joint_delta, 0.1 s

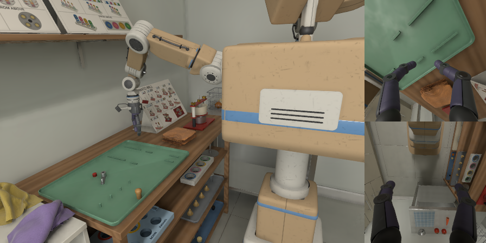R joints 141 -10 -100 90 -68 49 106, 284 15 329, 0 0 -100, 0 100 0, 126, tips 0 -74 146, 0 74 147. L joints 34 125 -86 94 -41 25 -55, 35 691 122, 0 -1 -100, 61 79 -1, 38, tips 0 28 146, 0 -27 147. Torso joints 544. Base. Camera -770 -8 518, 83 46 -33, 47 -88 -5

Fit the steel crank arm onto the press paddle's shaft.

Rt500500500 L558518417491512493605501t500500500i500500500
